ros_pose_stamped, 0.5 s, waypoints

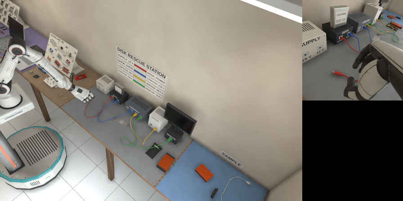R 588 -243 62, 31 16 -94, 46 -89 0, 15, tips 24 41 155, 24 93 156, 9 62 105, -14 57 94, -30 55 85. Base. Camera -63 -1500 1550, 53 43 -73, 71 -70 11
pose: {position: {x: 0.5876, y: -0.2425, z: 0.0620}, orientation: {x: -0.956, y: -0.234, z: -0.171, w: 0.043}}
gripper: {position: 0.0151}
thumb: {thumb_x: 0.0242, thumb_y: 0.0407, thumb_z: 0.1546}
index: {index_x: 0.0242, index_y: 0.0929, index_z: 0.1565}
middle: {middle_x: 0.0090, middle_y: 0.0615, middle_z: 0.1054}
ring: {ring_x: -0.0142, ring_y: 0.0571, ring_z: 0.0938}
little: {little_x: -0.0300, little_y: 0.0554, little_z: 0.0847}
base: {forward: 0.0000, left: 0.0000, turn_left: 0.000}

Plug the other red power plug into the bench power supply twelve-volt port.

pose: {position: {x: 0.6317, y: -0.2331, z: 0.0141}, orientation: {x: -0.943, y: -0.281, z: -0.171, w: 0.052}}
gripper: {position: 0.0097}
thumb: {thumb_x: 0.0244, thumb_y: 0.0433, thumb_z: 0.1536}
index: {index_x: 0.0256, index_y: 0.0868, index_z: 0.1556}
middle: {middle_x: 0.0083, middle_y: 0.0614, middle_z: 0.1055}
ring: {ring_x: -0.0144, ring_y: 0.0574, ring_z: 0.0935}
little: {little_x: -0.0296, little_y: 0.0556, little_z: 0.0844}
base: {forward: -0.0001, left: 0.0001, turn_left: 0.000}
